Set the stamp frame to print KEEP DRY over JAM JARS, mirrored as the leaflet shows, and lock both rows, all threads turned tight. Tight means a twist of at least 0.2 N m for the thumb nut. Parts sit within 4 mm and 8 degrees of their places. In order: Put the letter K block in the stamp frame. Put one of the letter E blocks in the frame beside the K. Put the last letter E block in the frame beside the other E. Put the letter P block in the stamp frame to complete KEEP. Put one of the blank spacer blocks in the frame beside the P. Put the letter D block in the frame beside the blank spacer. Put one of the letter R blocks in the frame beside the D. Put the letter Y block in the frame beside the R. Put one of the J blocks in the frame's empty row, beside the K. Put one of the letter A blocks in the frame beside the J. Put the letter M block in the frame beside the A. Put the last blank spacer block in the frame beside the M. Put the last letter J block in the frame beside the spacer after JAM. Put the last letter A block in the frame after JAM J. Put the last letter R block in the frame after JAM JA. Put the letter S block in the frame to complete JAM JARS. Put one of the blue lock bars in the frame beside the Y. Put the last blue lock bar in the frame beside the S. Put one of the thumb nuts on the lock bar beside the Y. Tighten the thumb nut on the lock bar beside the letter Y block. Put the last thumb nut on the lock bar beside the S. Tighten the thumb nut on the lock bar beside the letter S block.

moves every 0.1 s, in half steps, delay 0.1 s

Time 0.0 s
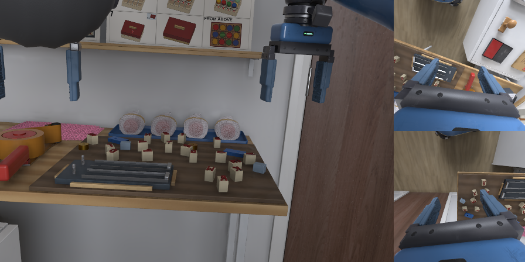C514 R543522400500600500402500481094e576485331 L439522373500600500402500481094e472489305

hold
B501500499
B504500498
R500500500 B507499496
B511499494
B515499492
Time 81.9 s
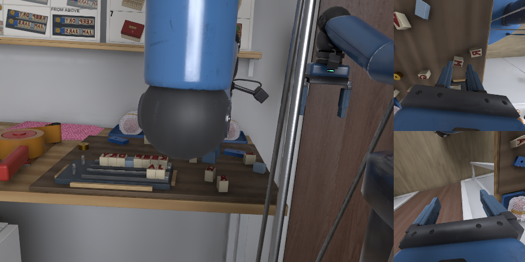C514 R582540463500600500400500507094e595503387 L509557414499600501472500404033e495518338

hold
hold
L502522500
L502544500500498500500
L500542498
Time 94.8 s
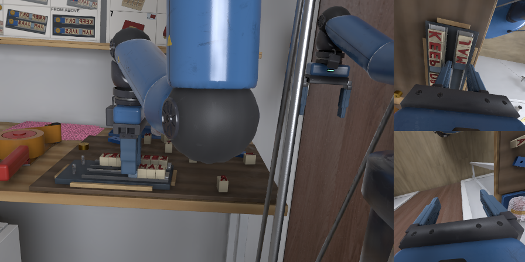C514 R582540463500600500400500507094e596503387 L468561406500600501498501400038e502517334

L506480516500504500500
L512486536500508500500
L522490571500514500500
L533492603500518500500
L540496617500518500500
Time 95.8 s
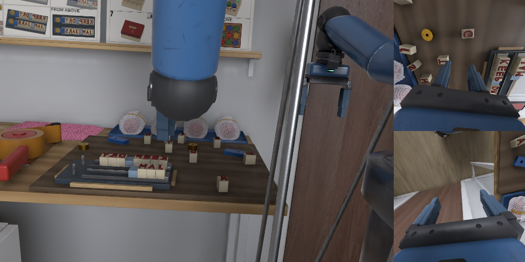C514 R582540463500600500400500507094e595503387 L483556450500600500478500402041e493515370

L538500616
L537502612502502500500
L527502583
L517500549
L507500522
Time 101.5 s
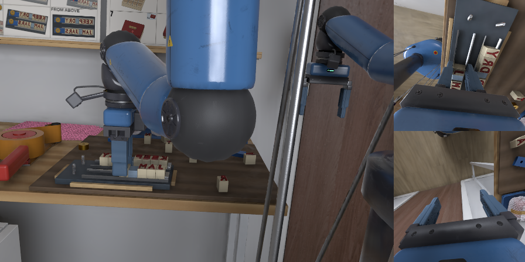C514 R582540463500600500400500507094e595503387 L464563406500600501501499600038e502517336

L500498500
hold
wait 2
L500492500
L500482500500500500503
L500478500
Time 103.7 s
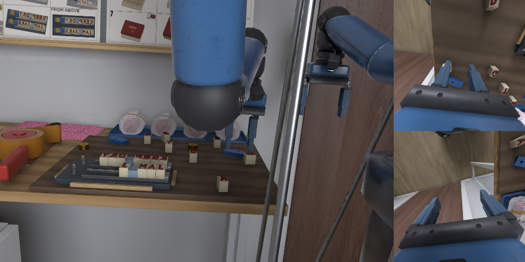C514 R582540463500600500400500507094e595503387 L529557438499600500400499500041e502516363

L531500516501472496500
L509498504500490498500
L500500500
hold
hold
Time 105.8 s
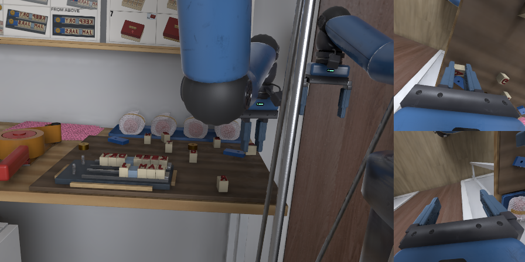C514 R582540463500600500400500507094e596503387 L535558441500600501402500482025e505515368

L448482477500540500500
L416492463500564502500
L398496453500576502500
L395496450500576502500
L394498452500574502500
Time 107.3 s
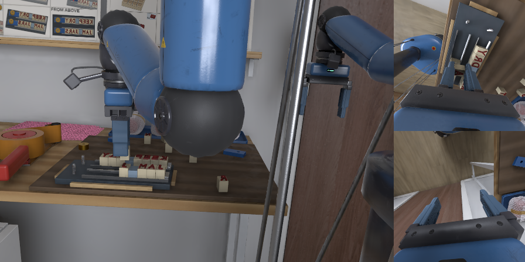C514 R582540463500600500400500507094e596503387 L461554408501600501493499600025e499518341

hold
hold
L500502500
L500518500
L502536500
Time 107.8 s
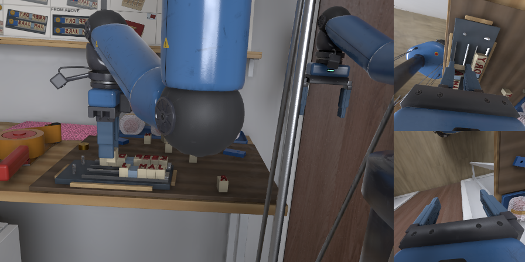C514 R582540463500600500400500507094e596503387 L457555406500600501501499600025e499518342

L504536501
L506528499
L508516500
L508506500
L506502499
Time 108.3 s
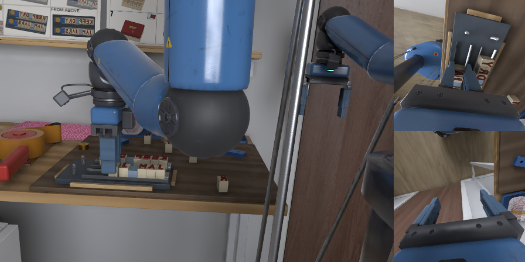C514 R582540463500600500400500507094e595503387 L458563406500600500501500600025e500518339

L502502499500500500513
hold
L502500500
hold
L500500500
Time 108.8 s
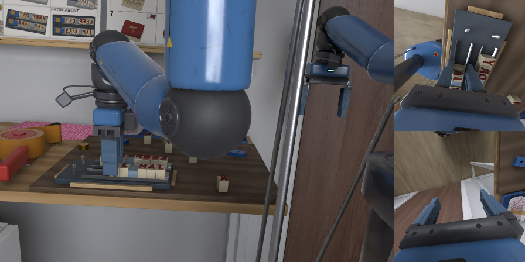C514 R582540463500600500400500507094e595503387 L459563406500600500501500600038e501518339

hold
hold
L500490500
L500482500500500500503
L500478500
L502478499
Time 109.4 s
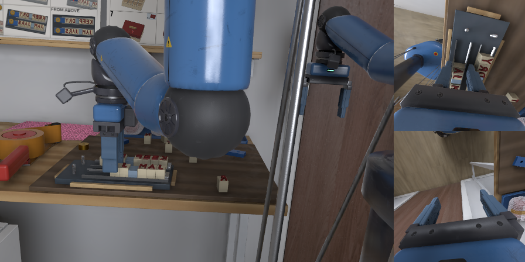C514 R582540463500600500400500507094e596503387 L459561406500600501501499600038e501518339

L519480498500498500500
L542486496500494500500
L580490495500490500500
L615492493500488500500
L630496490500490498500
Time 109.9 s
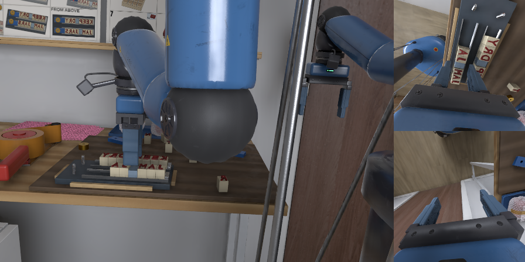C514 R582540463500600500400500507094e595503387 L473556406499600500496500600041e502517335

L632500491500492498500
L632504491
L624506491500498498500
L592504494
L558502498
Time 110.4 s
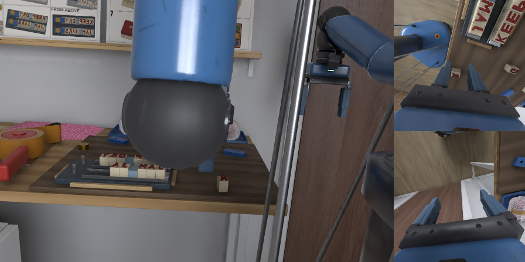C514 R582540463500600500400500507094e595503387 L507557403499600501491499600041e494516325

L529500499
hold
hold
hold
L501524502500506500500
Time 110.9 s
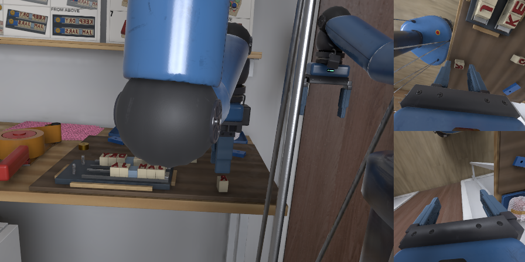C514 R582540463500600500400500507094e595503387 L512557403500600501490499600041e491516327

L503546503500512500500
L501542502
L500526500500502500472
L500512500
hold
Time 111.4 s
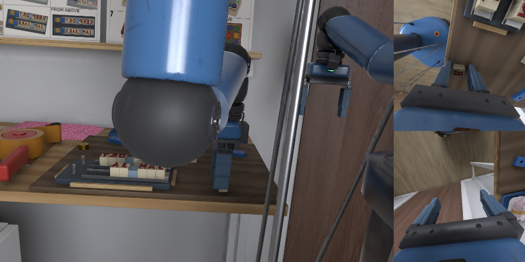C514 R582540463500600500400500507094e596503387 L513566403500600500496500600041e491516326

hold
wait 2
L500498500
L500484500
L500468500
L500460498
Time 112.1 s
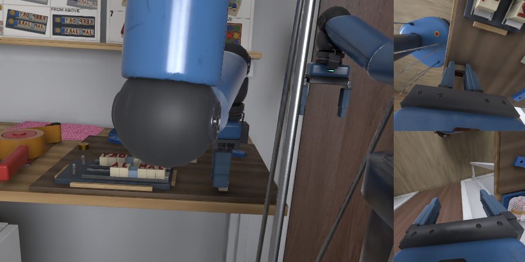C514 R582540463500600500400500507094e596503387 L513564403500600501496499600025e491516326

L498456500
L484464500
L463474501
L429486503500498500500
L398492504500496500500
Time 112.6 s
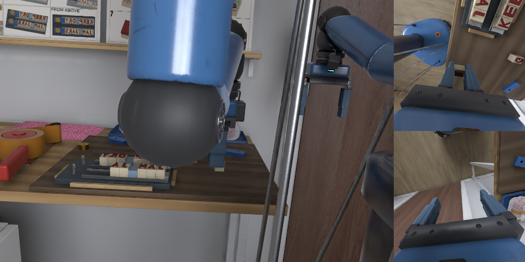C514 R582540463500600500400500507094e596503387 L509555403500600501496499600025e493516327

L386496505
L383498507500498502500
L381500506
L383502507499502504500
L383504507499508504500
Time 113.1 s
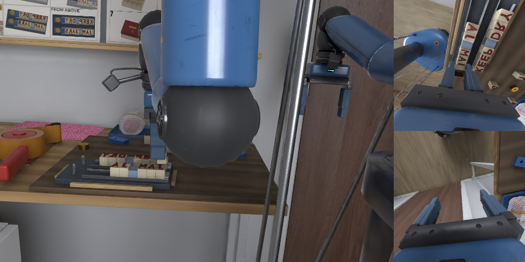C514 R582540462500600500400500507094e596503387 L479553405501600501494500600025e501517331

L387504507500510502500
L415502504501510502500
L446502501501508502500
L475500500
hold
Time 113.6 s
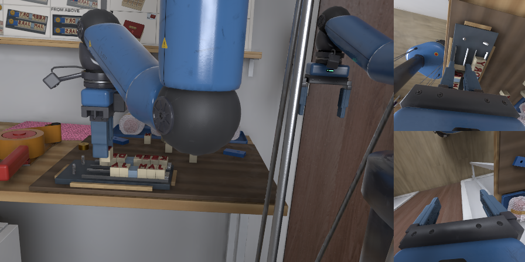C514 R582540463500600500400500507094e596503387 L453555406501600501501499600025e498518343

L502500500
hold
hold
hold
L500518500
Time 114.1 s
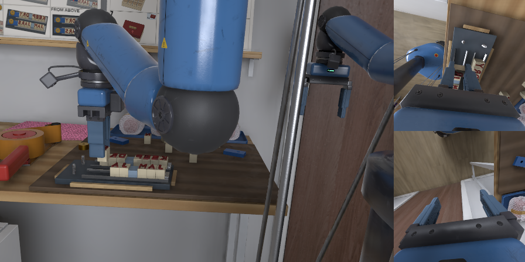C514 R582540463500600500400500507094e596503387 L453554406500600501502499600025e498518344

L502536500
L504538501
L506528501
L508516500
L509508498
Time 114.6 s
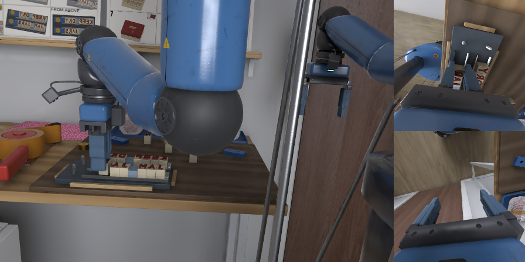C514 R582540463500600500400500507094e595503387 L453562407500600501502499600025e499518342

hold
L502500500500500500513
hold
hold
L502500500
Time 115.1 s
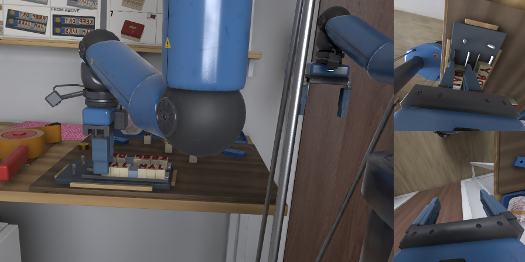C514 R582540463500600500400500507094e595503387 L455563406500600501501499600029e500518341

hold
hold
hold
L500492498
L500482498500500500503
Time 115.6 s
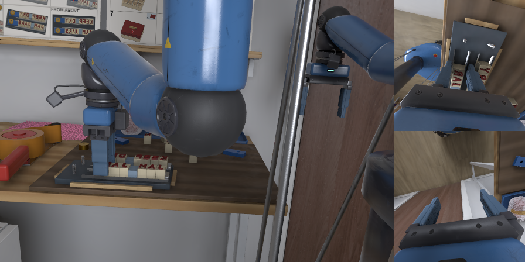C514 R582540463500600500400500507094e596503387 L455563407500600501502499600038e500518341

L500478500
L501478502
L504482515
L512486536498498500500
L522490571500494500500
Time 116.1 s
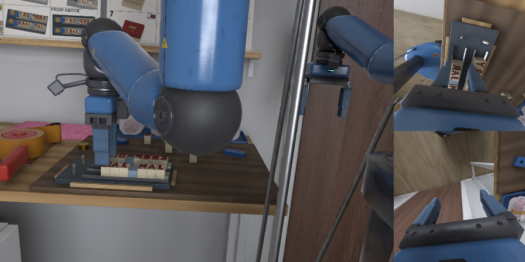C514 R582540462500600500400500507094e596503387 L456558409500600501501499600041e499518343

L531494602500490500500
L536496616500486500500
L538496616500484498500
L538496616500480498500
L536496616502478500500
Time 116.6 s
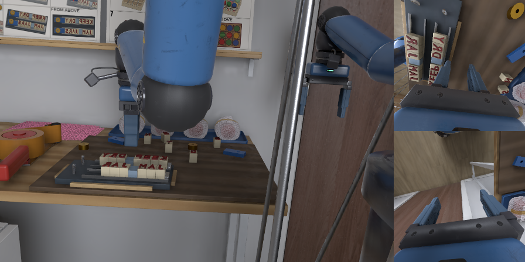C514 R582540463500600500400500507094e595503387 L465556437500600500489500599041e491516361

L536498616502476500500
L538500616502474499500
L538502616502472499500
L535502611500472500500
L525502582500480500500
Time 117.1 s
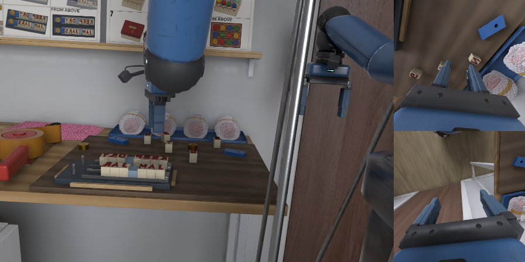C514 R582540463500600500400500507094e595503387 L475557469500600500466500594041e489507388

L514500551502488499500
L507498522
L501498504502498500500
L499500498
hold
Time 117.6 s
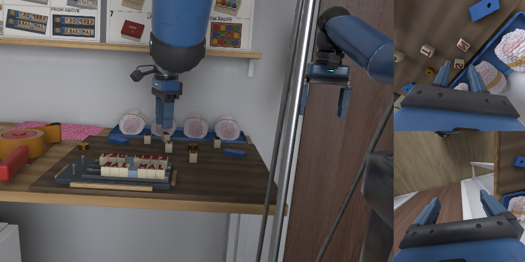C514 R582540463500600500400500507094e596503387 L478557479500600500458500591041e489500400

L500504500
L500524500500498500500
L498542500
L498540500
L498526500502500500472
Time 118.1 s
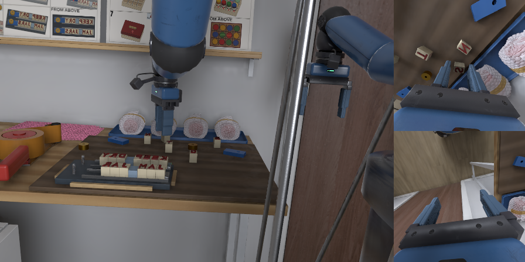C514 R582540463500600500400500507094e596503387 L478563479500600500457500590041e489500400

L500512498
L500504498
hold
hold
hold
L500496500
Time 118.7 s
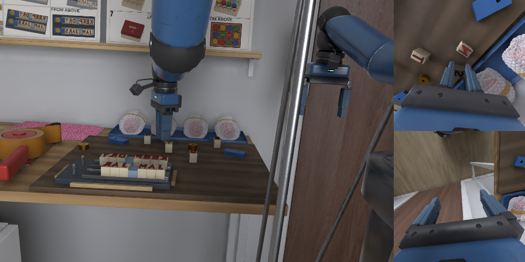C514 R582540463500600500400500507094e595503387 L478566479500600501457499590025e489500399

L500484500
L500470500
L500458498
L499454496
L494464484498504500500
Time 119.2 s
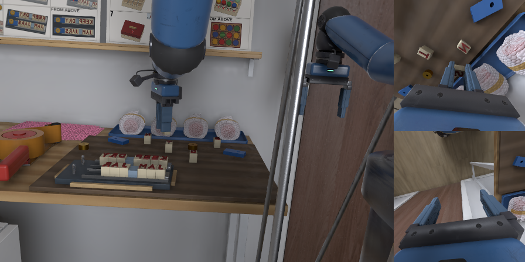C514 R582540463500600500400500507094e596503387 L478558479500600501457499590025e489500399

L484474463498510500500
L470486429500518500500
L459494397500526500500
L452498383500528500500
L453498381498528500500
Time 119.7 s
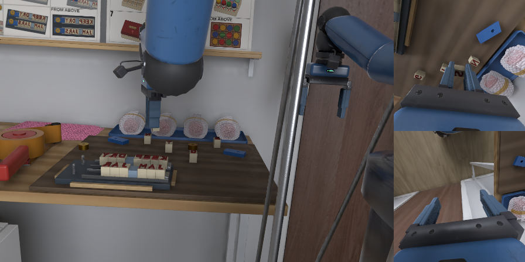C514 R582540463500600500400500507094e596503387 L471553461500600501472499596025e488508386

L453500381498526500500
L454502384498524501500
L454504384498520501500
L452504383498518500500
L452504383500514500500
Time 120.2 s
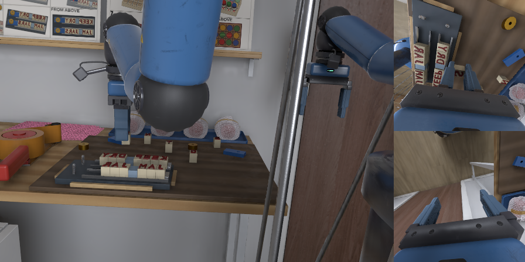C514 R582540463500600500400500507094e596503387 L457553429500600501494499600025e490516361

L455504388500512502500
L467504416
L480504448498504501500
L489502477
hold
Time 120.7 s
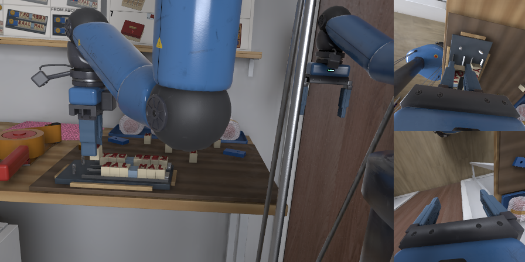C514 R582540462500600500400500507094e596503387 L448554407500600501502499600025e496518346

hold
hold
L500520500
L500538500
L502538500
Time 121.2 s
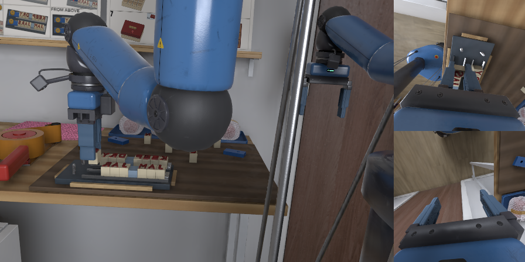C514 R582540463500600500400500507094e596503387 L448557407500600500502500600025e496518346

L504528501
L506516499
L509508498
L508502500
L504500501500500500513
